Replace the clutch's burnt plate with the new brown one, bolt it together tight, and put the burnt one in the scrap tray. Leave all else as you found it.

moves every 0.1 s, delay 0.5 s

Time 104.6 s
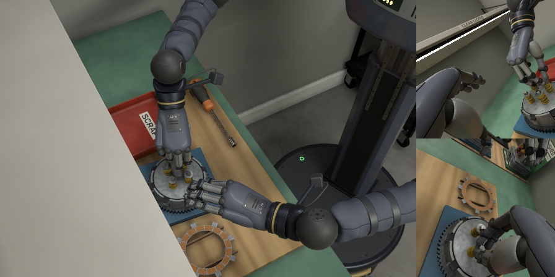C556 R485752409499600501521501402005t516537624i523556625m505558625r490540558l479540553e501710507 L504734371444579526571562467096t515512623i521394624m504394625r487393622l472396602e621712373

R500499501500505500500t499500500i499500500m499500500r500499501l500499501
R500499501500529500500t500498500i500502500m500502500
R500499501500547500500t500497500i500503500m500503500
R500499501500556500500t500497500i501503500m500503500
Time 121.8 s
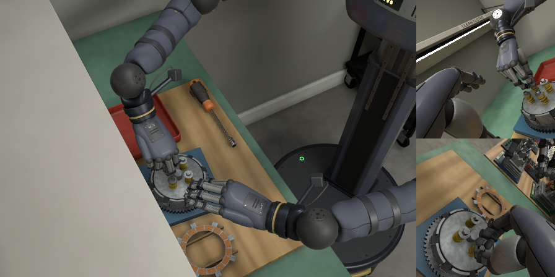C556 R476752406499600500564501423005t517537624i524555625m506558626r490541557l479541552e495703491 L504734371444579526571562467096t515512623i521394624m504394625r487393622l472396602e621711373

R500501500500499500500
hold
hold
Rt499511496i499495498m500493497
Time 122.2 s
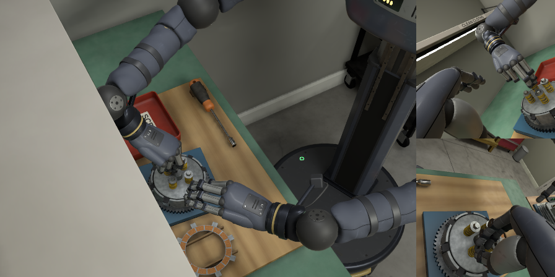C556 R476752406501600500595499470005t517537624i523555625m506558626r490542556l478542551e495697474 L504735371444579526571562467096t515512623i521394624m504394625r487393622l472396602e621711373

Rt499504499i500498500m500497499
Rt500499500i500501500m500501500
Rt500498500i500502500m500502500
Rt500497500i500504500m500504500
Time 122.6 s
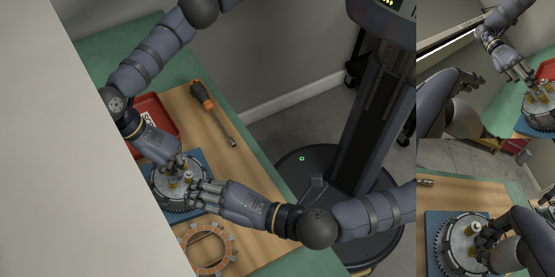C556 R476752406501600500596499472005t516536624i524555625m506558626r490542556l478542551e495696473 L504734371444579526571562467096t515512623i521394624m504394625r487393622l472396602e621711373

Rt500496500i500505500m500505500
Ri500505500
hold
R500500500500501500500t500500499
R500498500500509500500t499500500i500502501r500499502l500499502
R500497500500521500500r500499504l500499503
R500498501500538501500i500501500m500499499r500497505l501497504e497514544
R500500501500552501500r500499506l501499505
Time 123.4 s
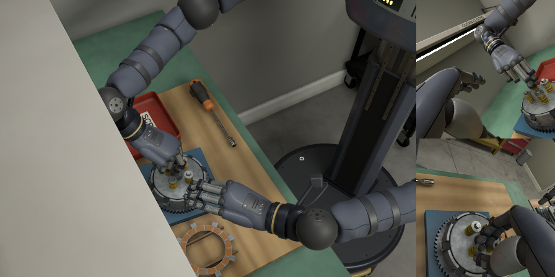C556 R476752406500600500596500472014t516532624i523560625m506563626r490542556l478542551e495696473 L504734371444579526571562467096t515512623i521394624m504394625r487393622l472396602e621711373

R501500501499557500500
R502499500499556500500m501500500r500501503l500500503e514521546
R502499499499554500500t499499500r500500502e527533529
R501499499499554500500r500500502l500500502e534537516
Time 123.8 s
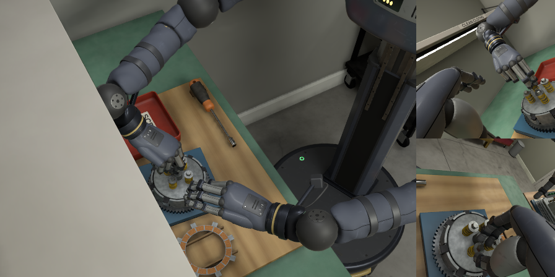C556 R476752406500600500591500458017t516531624i523563626m506564626r490542558l478541553e494698477 L504735371444578526571562467096t515512623i521394624m504394625r487393622l472396602e621711373

R500500500500555500500
R499500500500556500500r500500501e530527496
R499501500500558501500
R500501499500560501500
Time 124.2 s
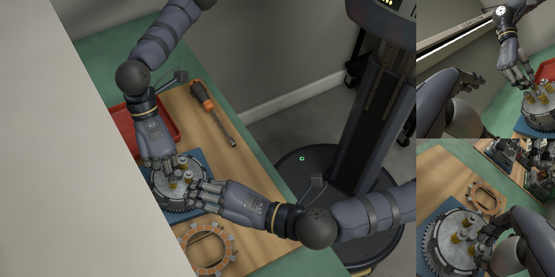C556 R476752406500600501535501406016t516531624i523563625m506563625r490541564l479540558e497706499 L504734371444579526571562467096t515512623i521394624m504394625r487393622l472396602e621711373

R501500499501561501500
R501500499501561500500
R501500499501557500500t500505500i500496500m500495500e520503448
R501502499501545500500
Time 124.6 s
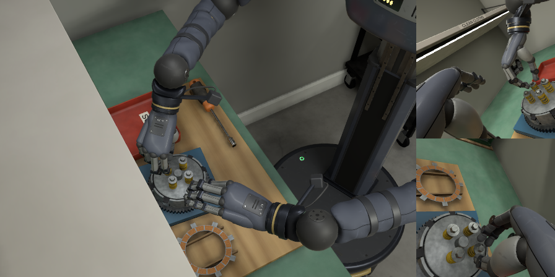C556 R476752406501600500458500409017t515530624i523563625m507563625r490540566l478539559e510719503 L504734371444579526571562467096t515512623i521394624m504394625r487393622l472396602e621711373

R501502499502528501500i500496500m500495500
R501502500502502500500t501500500i500499500m499500500
R500501500501477500500t502505499i500499500m499498499
R500502501500457500500t501506498i500498499r500500498l501500498e481500543
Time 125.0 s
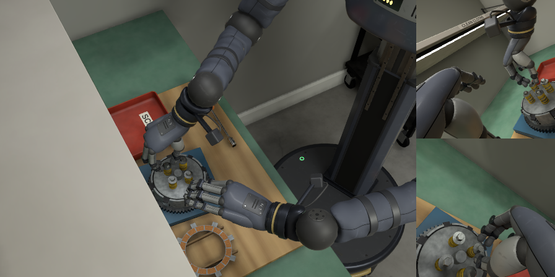C556 R476752406501600499403500475017t515530624i523563625m507563625r490540566l478539559e524728487 L504734371444579526571562467096t515512623i521394624m504394625r487393622l472396602e621711373

R500501501500444500500t501507498m500497499r500500497
R500501501500439500500t500508498i499497499m500496499l501500497
R499501500500439500500r500500497
R500501500500440500500t499509497i499497499m500495498r500500497l500500498
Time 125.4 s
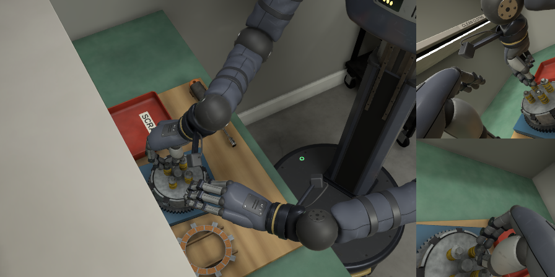C556 R476752406500600500401500515009t514534624i523558625m506559625r490540566l478539559e527728476 L504734371444579526571562467096t515512623i521394624m504394625r487393622l472396602e621711373

R500501500500441499500t499510497i500496499m500494498r500500497l500500498
R500502500500443499500t499511496m500494497r500500497l500500498
R500502500499445499500t500512496i499495499m500493497l500501498
R500502500500446500500
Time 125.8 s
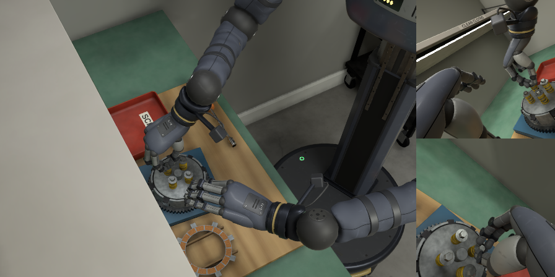C556 R476752406500600500416500445006t517536624i523557624m506558625r490540563l479540557e518725495 L504734371444578526571562467096t515512623i521394624m504394625r487393622l472396602e621711373

R500502500500445500500m500492496r500501498l500501498
R500502500500442500500
R500502500500440499500i499495498
R500502500500447499500t500506498i500498499m500496498
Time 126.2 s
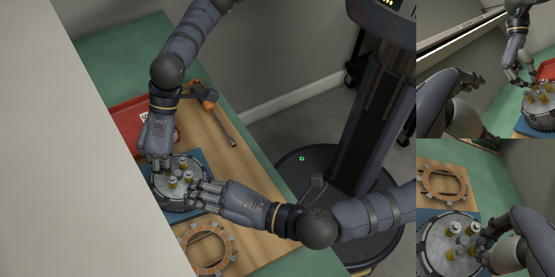C556 R476752406500600501486501401005t517537624i523556624m506558626r490540560l479540555e504714504 L504734371444579526571562467096t515512623i521394624m504394625r487393622l472396602e621711373

R500501500500459500500t500499500i500501500m500501500r500499501l500500501
R501500500500482500500t500498500i500502500m500502500
R501499501500507500500t499497500i500503500m500503500
R500499501500531500500t499497500i500504500m500504500
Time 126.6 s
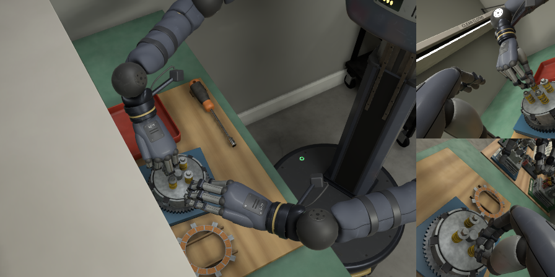C556 R476752406499600500561501421005t517537624i523556625m506558626r491541558l478541552e497706491 L504734371444579526571562467096t515512623i521394624m504394625r487393622l472396602e621711373

R499499501500549500500
R500499501500558500500
R502499500499559500500t499499500i500502501m500501500r500500503l501499502e515523549
R502499499499557500500t499498501r500500504l501499504e527531533
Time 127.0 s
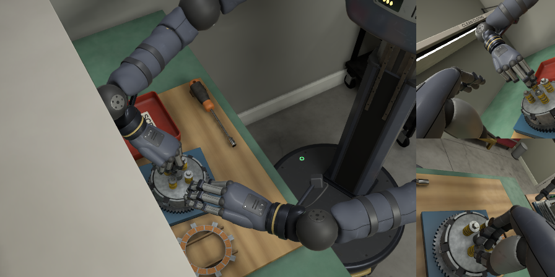C556 R476752406500600500594500466007t518536624i523557624m506559626r491540558l478541553e495698475 L504735371444579526571562467096t515512623i521394624m504394625r487393622l472396602e621712373

R500499499499556500500r500499503l500500503e530531520
R500500499500556500500t499499500i500501500r500500502l500500503
R500500499500557501500r500500502e530526497
R500500500500558501500l500500502
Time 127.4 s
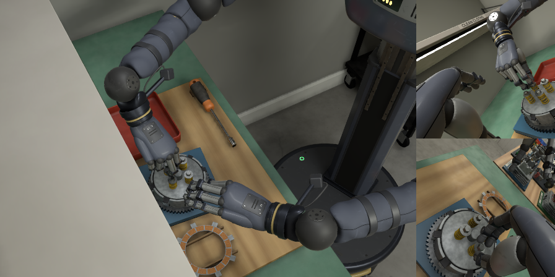C556 R476752406500600501556501417013t517533624i523560624m506562626r491540558l478541553e497706492 L504734371444579526571562467096t515512623i521394624m504394625r487393622l472396602e621711373

R500500500500560500500r500500502l500500501
R500499499501561500500t500499500
R501500498501561500500r499501502l500499501
R501501498502557501500t500504500i500495500m501495500e520502448
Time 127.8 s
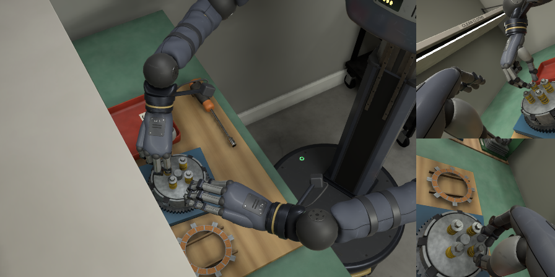C556 R476752406501600500478500403016t516531625i523562625m506563626r491539562l479540557e508718503 L504734371444579526571562467096t515512623i521394624m504394625r487393622l472396602e621711373

R501502499502546501500
R501502500501528500500i500495500m500494500
R501502500501502500500t500501500i500499500m500499500
R500502500501477500500t501505498i500498499m499497498r500500499
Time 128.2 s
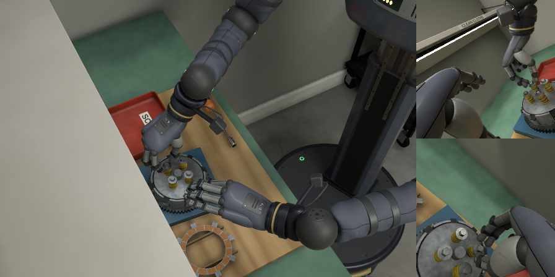C556 R476752406501600499411500454017t515531624i523563625m506563626r491540565l479540558e522728491 L504734371444579526571562467096t515512623i521394624m504394625r487393622l472396602e621711373

R500502501501457500500t501507498m500497498r500500497l501500498e482500542
R500502501501444500500t500509498i500496499m500495498
R500501500500438500500t500509497r500500497l501501497
R500501500500438499500t500510497i499496499m500494498r500500497
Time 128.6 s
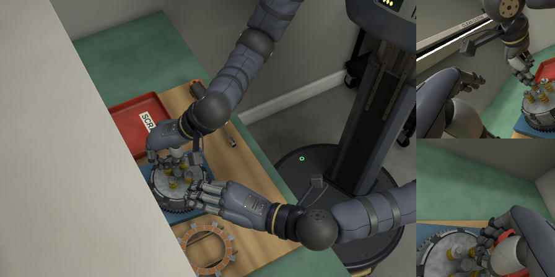C556 R476752406500600499402500517010t515534624i523558625m507559626r490540566l478539559e529728475 L504735371444579526571562467096t515512623i521394624m504394625r487393622l472396602e621712373

R500501500500439499500t500512496i499496498l500500498
R500502500500441500500m499493497r500500497l500500498
R501502500500443500500t499513496m499492497l500500498
R501501500500445500500
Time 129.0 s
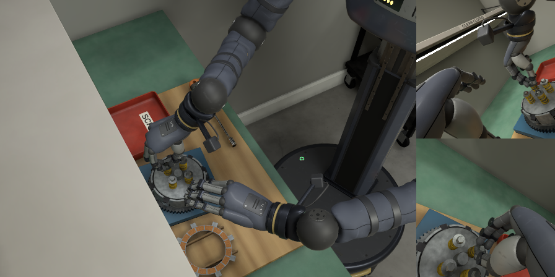C556 R476752406500600500406500466007t517535624i524556625m506558625r490540564l479539558e523728489 L504734371444578526571562467096t515512623i521394624m504394625r487393622l472396602e621711373

R501502500499444499500i499495499m500493497r500501497l500501498e470468484
R500502500500443499500
R499502501500441499500
R500502500500440500500r500501499l500501498
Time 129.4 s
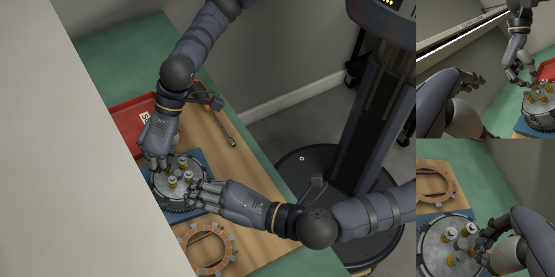C556 R476752406500600501466501406006t517536624i523555624m506558625r490540561l479540555e508718503 L504734371444579526571562467096t515512623i521394624m504394625r487393622l472396602e621711373

R500502500500448500500
R500502500500460500500
R500501500500476500500r500501499
R500501501500490500500
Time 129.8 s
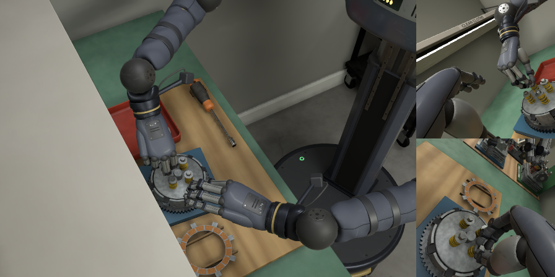C556 R476752406500600501544501410005t517536624i524556625m506558626r490541558l478541553e497706496 L504734371444579526571562467096t515512623i521394624m504394625r487393622l472396602e621711373

hold
hold
Rt499508498i499497499m500495498
R500501500t500502500i500499500m500499500
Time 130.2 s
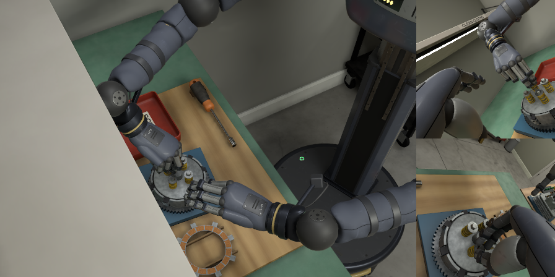C556 R476752406500600500593500463005t517536624i524555625m506557626r490542557l478542551e495698476 L504734371444579526571562467096t515512623i521394624m504394625r487393622l472396602e621711373

Rt500499500i500501500m500501500
Rt500498500i500503500m500503500
Rt500497500i500504500m500504500
Rt500496500i500504500m500504500
Ri500504500
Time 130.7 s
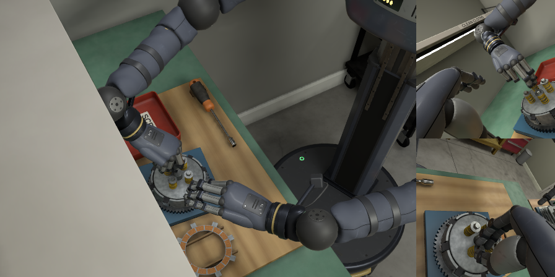C556 R476752406500600500596500471006t517536624i524555625m506558626r490543556l478542551e495697473 L504734371444579526571562467096t515512623i521394624m504394625r487393622l472396602e621711373

hold
R500499500500503500500t500500499i500501500
R500498500500514500500t499500500i500501501m500501500r500500503l501499504
R500498500500528500500r500499504l500499503
R500499501500544500500i500501500r500498507l501498505e499516549
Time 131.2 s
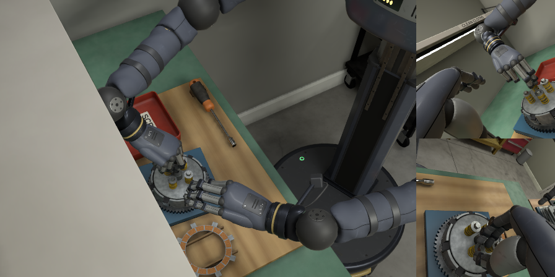C556 R476752406500600500596500471013t517532624i524559625m506562626r490543556l478542551e495697473 L504734371444579526571562467096t515512623i521394624m504394625r487393622l472396602e621711373

R500499502500554500500i500501500r500499504l500499503
R501499502499558500500t499500500r500501503l500500503
R502499499499558500500r500500502l500500503e522529540
R502499498499557500500m501500499l500500502e536541521
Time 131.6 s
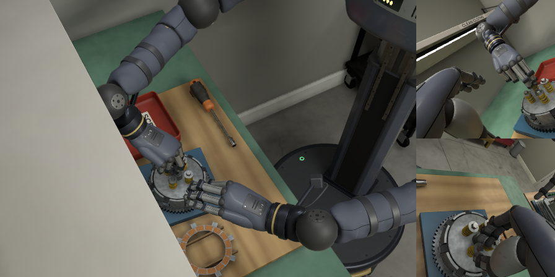C556 R476752406500600500591500458016t516531624i524562625m506563626r490542558l478541553e495698476 L504735371444578526571562467096t515512623i521394624m504394625r487393622l472396602e621711373

R500501499500556500500r500500502e537539509
R499501500500557501500r500500502l501500501
R499500500500558501500r500499501
R499500500500559501500r500499501
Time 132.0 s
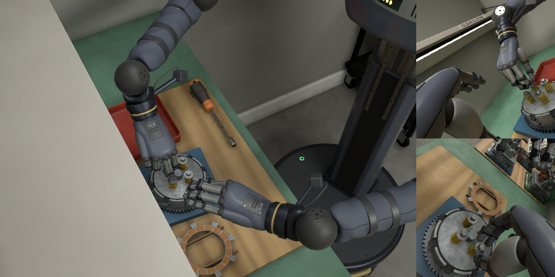C556 R476752407500600501536501407017t516531624i524563625m506563626r490542563l478540557e496705497 L504734371444579526571562467096t515512623i521394624m504394625r487393622l472396602e621711373

R500500500501560500500l500499501
R500500499501561500500
R501500499501561501500t500502500i500497500m500498500e527506446
R501501499502551501500t500504500i500495500m500496500
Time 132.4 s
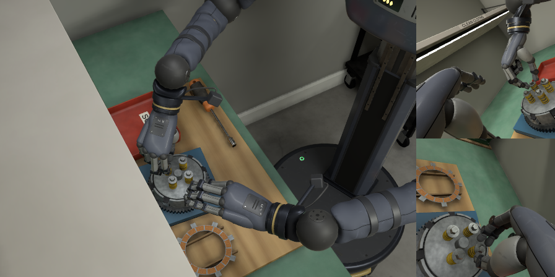C556 R476752406501600500456500410017t515531624i524563625m507563625r490541566l479540559e509719502 L504734371444579526571562467096t515512623i521394624m504394625r487393622l472396602e621712373

R501502500502537501500t500504500i500494500m500496500
R501502500501512500500t500504500m500496500
R500501500501487500500t500501500i500499500m499500500
R500502501501464500500t501506498i499497498m499498499r500500499l500501499e484502535
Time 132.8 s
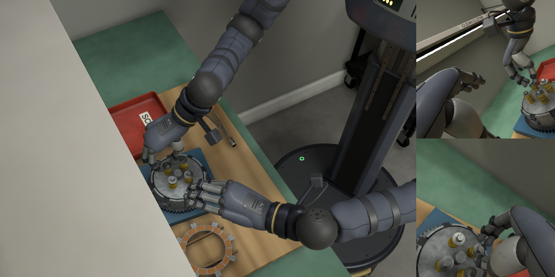C556 R476752406501600499403501476017t515531624i524563626m507563625r490540566l479539560e523728488 L504734371444579526571562467096t515512623i521394624m504394625r487393622l472396602e621712373

R500502501500448500500r500500497l501500497
R500501501500440500500t500508498i499496499m500496499l501500497
R499501501500439500500t500508498i500496499r500500497l501500497
R499501500500440500500t500509497i500495499m500496498r500500497l500500497
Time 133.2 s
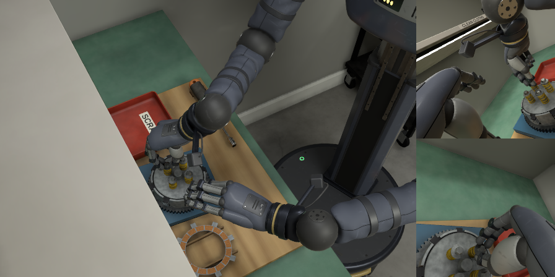C556 R476752406500600499401500514009t515534624i524558626m507559625r490540566l479539560e529728475 L504734371444578526571562467096t515512623i521394624m504394625r487393622l472396602e621711373

R500502500500440500500t499510497m500495498
R500502500500442499500t499511496i499495498m500494497r500500497l500501498
R499502500500445499500t500512496l500501498
R499502500500446500500t500513496m500493497r500501497
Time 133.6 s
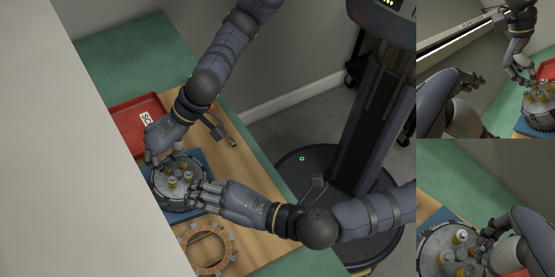C556 R476752406500600500418500443006t517536624i523556625m506559625r490540563l479539557e521727492 L504734371444579526571562467096t515512623i521394624m504394625r487393622l472396602e621712373

R499502500499445500500i498495498l500501498
R499502500500444500500
R500502500500441500500r499501498
R500502499500443499500t500508497i499496499m500495498r500501499e490473446
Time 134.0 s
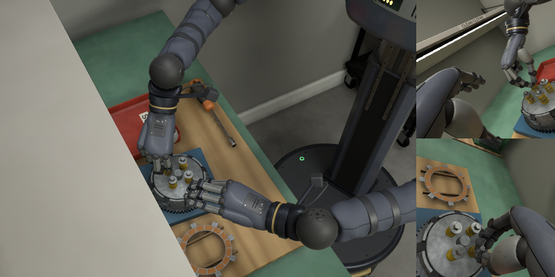C556 R476752406500600501488501401005t517537624i524554625m506559625r491540560l479540554e506716503 L504734371444579526571562467096t515512623i521394624m504394625r487393622l472396602e621712373

R500501499500454499500t500502500i500499500m500499500r500500501
R500501500500471500500t500499500i500501500m500501500l500500501
R500500500500497500500t499497500i500503500m500503500
R500499500500522500500t499496500i500504500m500505500
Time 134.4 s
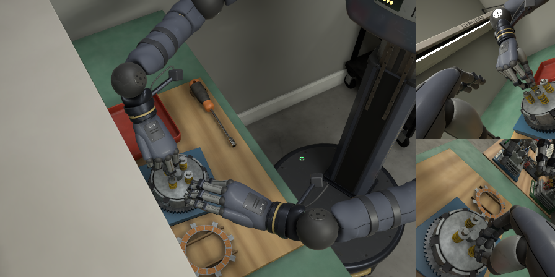C556 R476752406499600501562501422005t517538624i523555625m506559625r491541558l479541552e498707493 L504734371444579526571562467096t515512623i521394624m504394625r487393622l472396602e621712373

R500499500500543500500m500503500
R500499501500554500500t500498500i500502500
R501499501499558500500t499498500i500502500r500500502l500500502
R502499500499558500500i500503500r500500504l500500503e522528540
